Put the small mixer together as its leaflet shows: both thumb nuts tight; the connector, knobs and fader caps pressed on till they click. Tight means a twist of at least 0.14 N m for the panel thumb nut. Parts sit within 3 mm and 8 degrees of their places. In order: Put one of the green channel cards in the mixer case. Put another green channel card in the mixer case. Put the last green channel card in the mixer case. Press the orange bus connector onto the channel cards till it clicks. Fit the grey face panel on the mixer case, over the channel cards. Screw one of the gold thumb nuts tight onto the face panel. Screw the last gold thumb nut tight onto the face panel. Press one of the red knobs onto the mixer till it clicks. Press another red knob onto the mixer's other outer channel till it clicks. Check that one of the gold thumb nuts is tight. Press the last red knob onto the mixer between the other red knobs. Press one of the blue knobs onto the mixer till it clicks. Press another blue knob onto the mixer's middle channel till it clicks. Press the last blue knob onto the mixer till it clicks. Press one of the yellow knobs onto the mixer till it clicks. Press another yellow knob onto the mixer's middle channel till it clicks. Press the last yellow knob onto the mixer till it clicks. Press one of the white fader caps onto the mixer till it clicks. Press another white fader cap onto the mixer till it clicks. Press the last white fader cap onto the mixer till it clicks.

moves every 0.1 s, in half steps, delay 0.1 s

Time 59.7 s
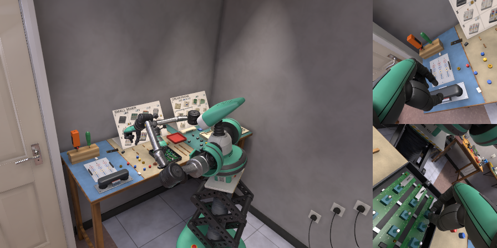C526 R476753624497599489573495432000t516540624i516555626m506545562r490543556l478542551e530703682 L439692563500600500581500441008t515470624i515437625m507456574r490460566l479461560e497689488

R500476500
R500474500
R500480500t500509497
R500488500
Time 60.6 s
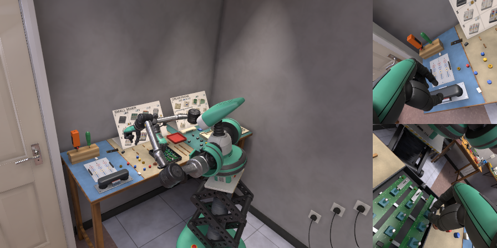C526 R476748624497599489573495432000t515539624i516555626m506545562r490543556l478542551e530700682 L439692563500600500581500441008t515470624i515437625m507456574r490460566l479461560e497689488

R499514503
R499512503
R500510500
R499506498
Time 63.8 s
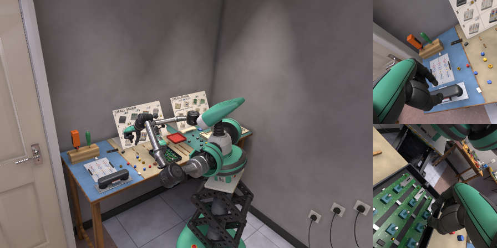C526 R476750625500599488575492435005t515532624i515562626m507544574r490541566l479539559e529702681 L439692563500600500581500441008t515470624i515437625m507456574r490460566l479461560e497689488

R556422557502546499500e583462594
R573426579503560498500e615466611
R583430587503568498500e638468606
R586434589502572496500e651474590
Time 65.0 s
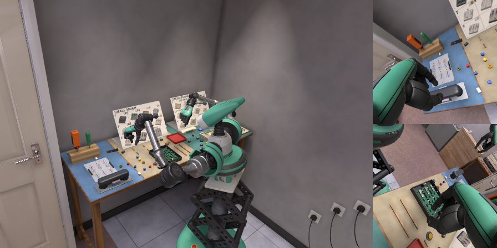C526 R519710670495600498458496409005t515532624i515562626m507544574r490540566l479539559e604694714 L439692563500600500581500441008t515470624i515437625m507456574r490460566l479461560e497689488

R582438590500570493500
R576442584500566493500
R567450574500556496500
R550462556500542496500
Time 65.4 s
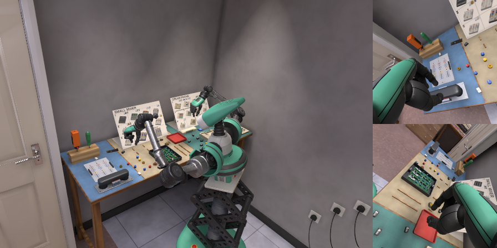C526 R535698688498600500421498439005t515532624i515562626m507544574r490540566l479539559e620701710 L439692563500600500581500441008t515470624i515437625m507456574r490460566l479461560e497688488

R534474538500528496500
R517484520501516497500
R505492508
R502498503502502499500
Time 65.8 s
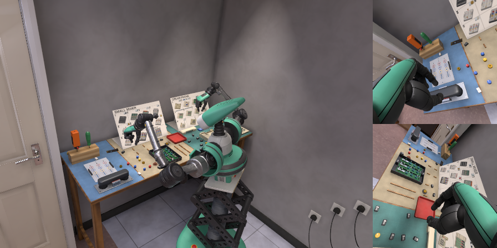C526 R543692696499600499409499459005t515532624i515562626m507544574r490540566l479539559e624703708 L439692563500600500581500441008t515470624i515437625m507456574r490460566l479461560e497688488

hold
R500500500
B500500499
B500499494
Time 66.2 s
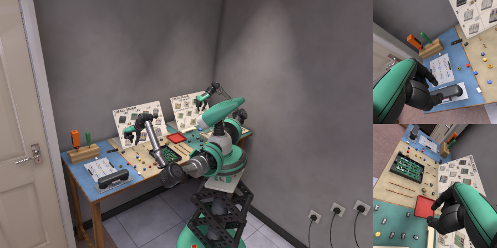C526 R543692697500600500409500459005t515532624i515562626m507544574r490540566l479539559e624702708 L439692563500600500581500441008t515470624i515437625m507456574r490460566l479461560e497688488

B500497485
B500495473
B500492462
B500490451
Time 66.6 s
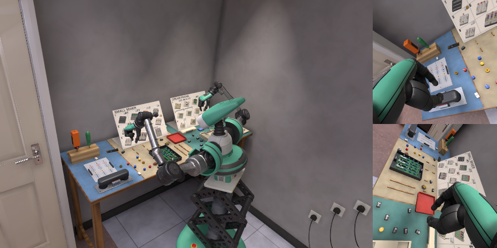C526 R550692699500600500407500464005t515532624i515562626m507544574r490540566l479539559e629702707 L438692572500600500577500437008t515470624i515437625m507456574r490460566l479461560e494689492

B499489441
B499488433
B499486426
B500485421
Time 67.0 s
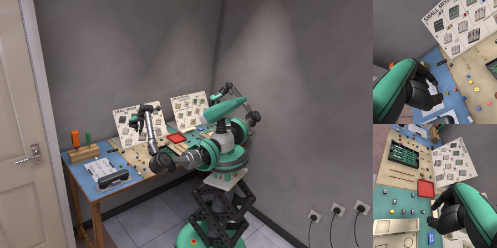C526 R572692707500600500402500481005t515532624i515562626m507544574r490540566l479539559e650702702 L441692600500600500566500425008t515470624i515437625m507456574r490460566l479461560e482688511

B499485417
B499484415
B499484414
B499484416
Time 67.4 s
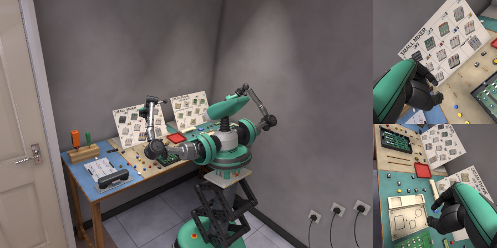C526 R603692712500600500400500504005t515532624i515562626m507544574r490540566l479539559e678702689 L451692638500600500546500411008t515470624i515437625m507456574r490460566l479461560e471688541

B499485420
B499486425
B500487431
B500488439
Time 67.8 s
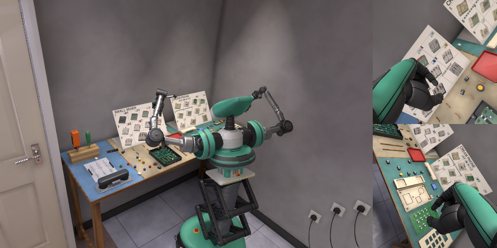C526 R634692709500600500403500526005t515532624i515562626m507544574r490540566l479539559e702702670 L469692670500600499526500403008t515470624i515437625m507456574r490460566l479461560e467688572

B500490448
B499493458
B500494470
B500496482
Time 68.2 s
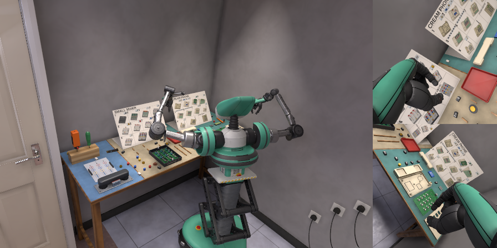C526 R652692704499600500408499539005t515532624i515562626m507544574r490540566l479539559e715702654 L484692688499600500512500401008t515470624i515437625m507456574r490460566l479461560e468688593

B500498491
B501499491
B503498484
B504497472
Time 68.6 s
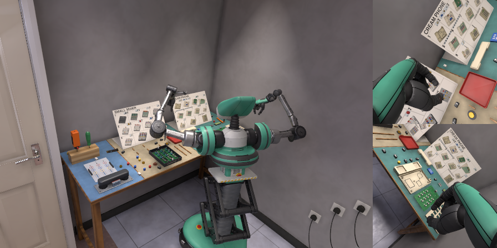C526 R656692702500600500409500542005t515532624i515562626m507544574r490540566l479539559e718702650 L487692692500600500509500400008t515470624i515437625m507456574r490460566l479461560e469688599

B505495460
B507493449
B508492440
B509491433
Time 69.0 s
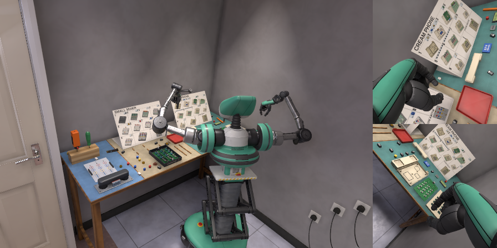C526 R670692697500600500415500553005t515532624i515562626m507544574r490540566l479539559e724702639 L501692708500600500497500400008t515470624i515437625m507456574r490460566l479461560e471689614

B510490426
B511489420
B511489416
B511488415
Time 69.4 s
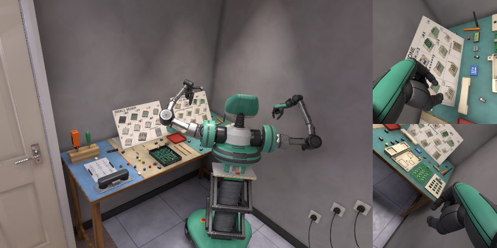C526 R691692685500600500428500569005t515532624i515562626m507544574r490540566l479539559e732702618 L529692731500600500476500403008t515470624i515437625m507456574r490460566l479461560e479688645

B511488415
B511489416
B511490419
B510490424
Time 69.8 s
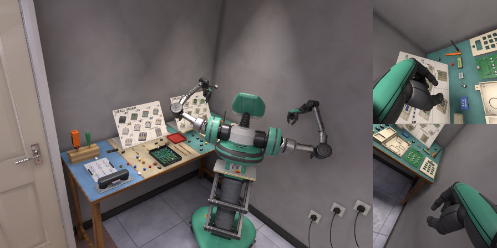C526 R713692666500600500446500584005t515532624i515562626m507544574r490540566l479539559e736702591 L565692749499600500454500411008t515470624i515437625m507456574r490460566l479461560e497688677

B510490431
B509492439
B507493448
B505494458
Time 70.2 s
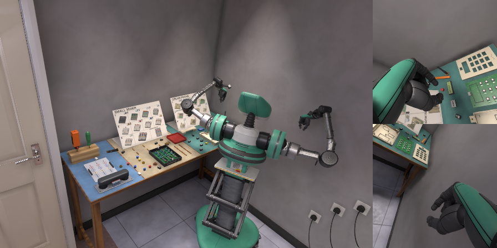C526 R726692648500600500463500593005t515532624i515562626m507544574r490540566l479539559e734702569 L596692757499600500438500422008t515470624i515437625m507456574r490460566l479461560e517688700

B504496469
B503498480
hold
hold
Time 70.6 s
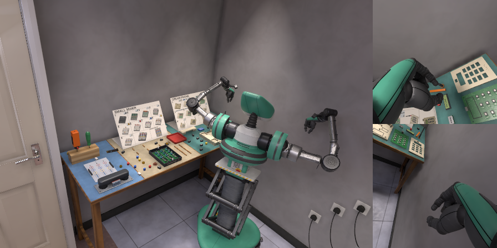C526 R730692639500600500470500596005t515532624i515562626m507544574r490540566l479539559e732702558 L610692758499600500432500427008t515470624i515437625m507456574r490460566l479461560e528688710

hold
hold
hold
L501500502t500501500i500499500
L498506508500502500500t500502500i500498500
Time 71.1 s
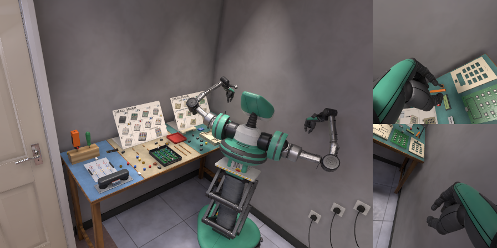C526 R730692639500600500470500596005t515532624i515562626m507544574r490540566l479539559e732702558 L610692758500600500432500427008t515470624i515437625m507456574r490460566l479461560e528688710

L496514519500504500500
L492528536500508500500
L491540556500512500500
L487556575500516500500
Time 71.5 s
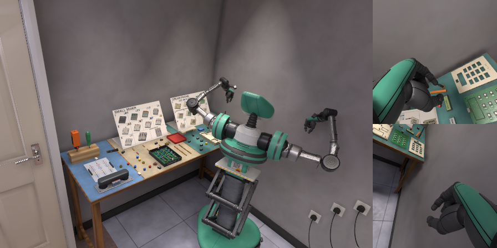C526 R730692639500600500470500595005t515532624i515562626m507544574r490540566l479539559e732702558 L609695762499600500430500429011t515472624i515435625m507456574r490460566l479461560e528689710

L483568592500520500500
L481576600502522499500
L483576602502522499500
L483576602502522499500
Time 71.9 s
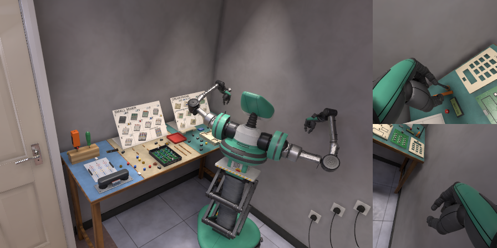C526 R730692640500600500470500595005t515532624i515562626m507544574r490540566l479539559e732702558 L606707779500600499421499439011t515472624i515435625m507456574r490460566l479461560e530691713

L483576602502522499500
L482582597503520501500e558500538
L484588589503518501500e566504539
L487600568503514501500
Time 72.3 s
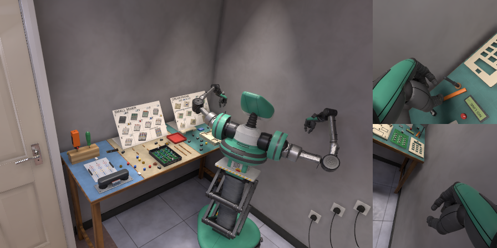C526 R730692640500600500470500595005t515532624i515562626m507544574r490540566l479539559e732702558 L603723800500600499413500451011t515472624i515435625m507456574r490460566l479461560e540692720

L492608546502510499500
L495602522
L498584508
L500558500
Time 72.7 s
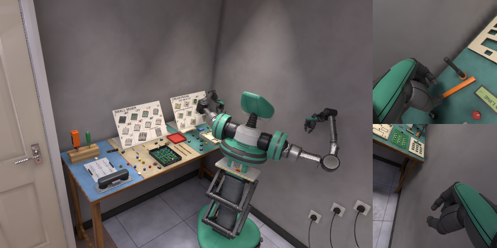C526 R730692640500600500470500595005t515532624i515562626m507544574r490540566l479539559e732703558 L601744810500600499409500458011t515472624i515435625m507456574r490460566l479461560e548697725

L499536498
L500516500
hold
L500500500
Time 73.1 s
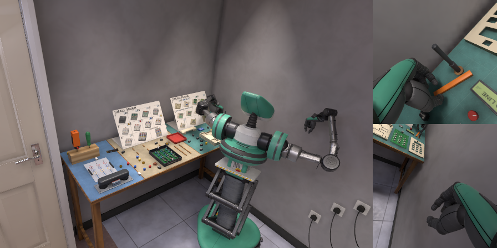C526 R730692640500600500470500595005t515532624i515562626m507544574r490540566l479539559e732703558 L601753810500600500409500458011t515472624i515435625m507456574r490460566l479461560e548701725

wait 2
L503502501
L504506500501502502500
L507516500
L508524502
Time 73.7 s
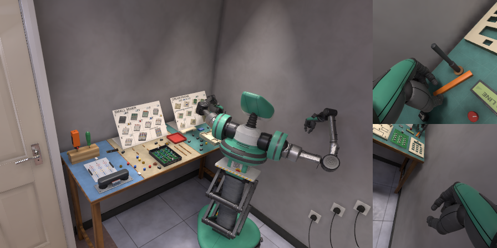C526 R730692640500600500470500595005t515532624i515562626m507544574r490540566l479539559e732703558 L601753810500600500409500458011t515472624i515435625m507456574r490460566l479461560e548701725

L506530501
L503528501
L502522499
L502512499
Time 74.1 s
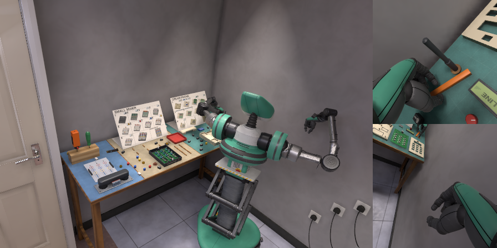C526 R730692640500600500470500595005t515532624i515562626m507544574r490540566l479539559e732703558 L603759811499600500409500459011t515472624i515435625m507456574r490460566l479461560e549703726

hold
L499502498
hold
hold
Lt500494500i500505500
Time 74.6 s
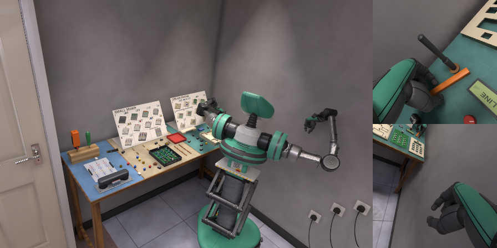C526 R730692639500600500470500595005t515532624i515562626m507544574r490540566l479539559e732703558 L603760811500600501409500459011t515472624i515435625m507456574r490460566l479461560e549703726

hold
Lt500495500i501505500
Lt500495500i501507500
Lt500496500i501507500
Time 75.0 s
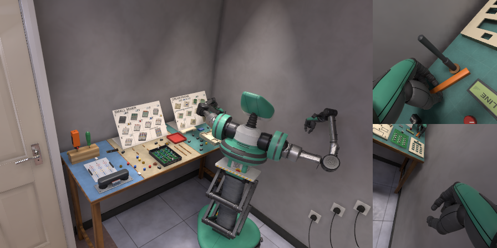C526 R730692639500600500470500595005t515532624i515562626m507544574r490540566l479539559e732703558 L603760811500600501409500459004t515466624i515437626m507456574r490460566l479461560e549703726

Lt500495500i501508499
L497504499498500501500t500499500
Lt501495498i502510497m500500499r500500499l500500499
Lt501491497i502513496m500500497r500500497l500500497
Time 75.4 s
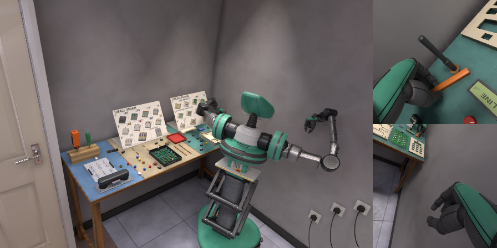C526 R730692639500600500470500595005t515532624i515562626m507544574r490540566l479539559e732703558 L603760811500600500409500459001t515464625i515440627m507456574r490460566l479461560e549703726

Ll501500497
L497498499t501490497m500500497r500500497
L497488499m500500497r500500497l501499498
L492468495500504500500m500500497l501500498e493484497
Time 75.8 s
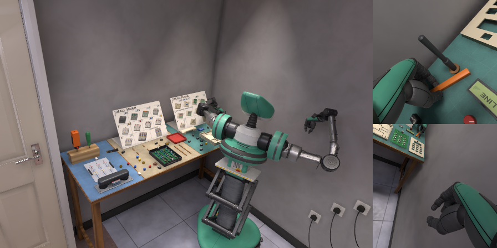C526 R730692640500600500470500595005t515532624i515562626m507544574r490540566l479539559e732703558 L603760810500600500409500459000t515464625i516441626m507456571r490460562l479461556e549703726

L484446486500512500500m500500497r500500497l500500498e486478493
L459442467500528500500m500500497l500500498e471478485
L430460443500546500500m500500497r500499497l500500498
L406480425498560501500
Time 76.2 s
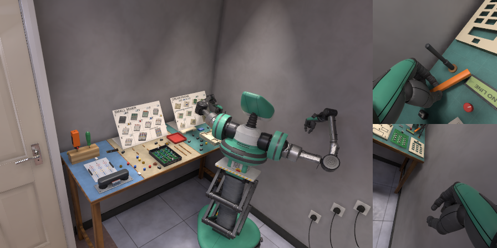C526 R730692640500600500470500595005t515532624i515562626m507544574r490540566l479539559e732703558 L597751806499600501404500471000t515464625i516441626m507456567r490460559l479460554e546700724

L396498417497568499500m500500497r499499498l500499498
L408498414497574499500
L433494408497582499500
L477488405497590502500m500499499r500499499l500499499
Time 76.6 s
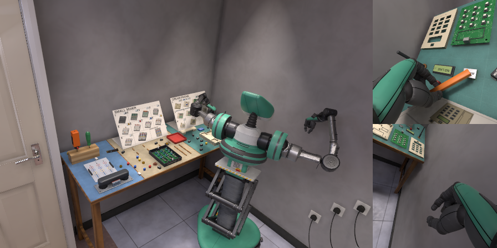C526 R730692640500600500470500595005t515532624i515562626m507544574r490540566l479539559e732702558 L579749790500600501402500518000t515464625i516441626m507456564r490459557l479460552e535701718

L530484407497594502500
L572482408497596502500e523488516
L592482410496598500500e533484522
L595480412497596499500
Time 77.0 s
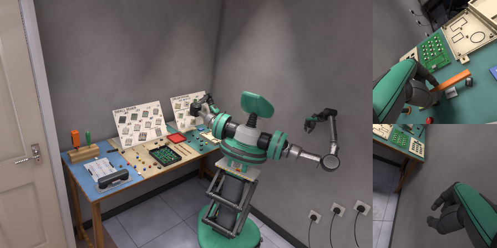C526 R730692640500600500470500595005t515532624i515562626m507544574r490540566l479539559e732702558 L585746771499600501432499574001t515464625i516441626m507455563r490458556l478459551e534701717

L597480414497596499500
L589478421497588499500
L576484429498576501500
L558488446498556501500
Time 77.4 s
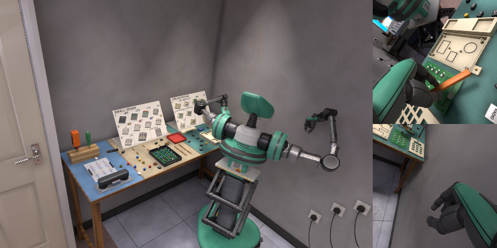C526 R730692640500600500470500595005t515532624i515562626m507544574r490540566l479539559e732703558 L603742755500600501489499599001t515464625i516441626m507455563r490458556l478459551e543698723

L538492463498538501500e532486513
L521496481497520499500
L509498492
hold
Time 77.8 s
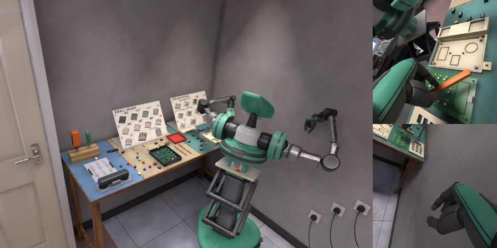C526 R730692640500600500470500595005t515532624i515562626m507544574r490540566l479539559e732702558 L610741748500600500513500599001t515464625i516441626m507455563r490458556l478459551e550696725

hold
L500500500500500500500
hold
B497501505
B493504515
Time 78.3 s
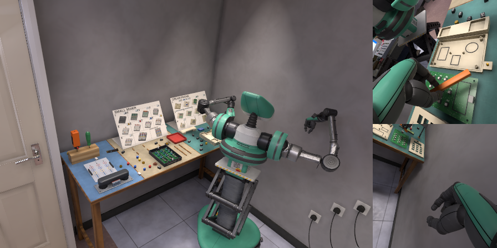C526 R730692640500600500470500595005t515532624i515562626m507544574r490540566l479539559e732702558 L610741748500600500513500599001t515464625i516441626m507455563r490458556l478459551e550696725

L497498499 B487507528
B481510539
B475512550
B471514559
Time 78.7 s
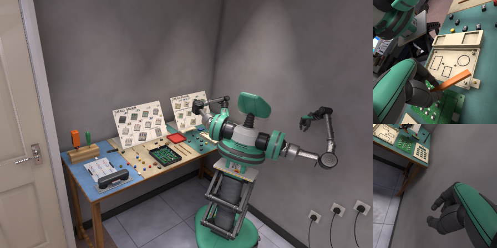C526 R722692646500600500462500593005t515532624i515562626m507544574r490540566l479539559e731702563 L593741744499600500504500600001t515464625i516441626m507455563r490458556l478459551e538696718

B467515568
B463516574
B461517580
L498498497 B459518583
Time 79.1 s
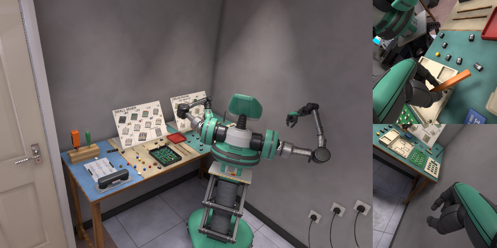C526 R701692658500600500445500584005t515532624i515562626m507544574r490540566l479539559e726702577 L556741729500600500485500599001t515464625i516441626m507455563r490458556l478459551e508696694

B458519585
B458519585
B459518584
B461518580
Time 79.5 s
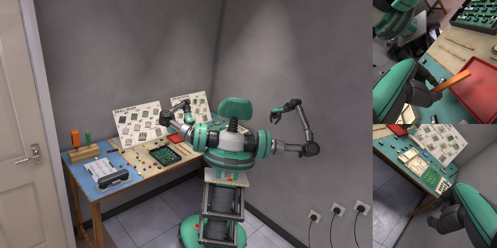C526 R673692666500600500427500568005t515532624i515562626m507544574r490540566l479539559e717702594 L516741700500600500462500593001t515464625i516441626m507455563r490458556l478459551e478696656

B463517574
B467515567
B471513559
B477512550
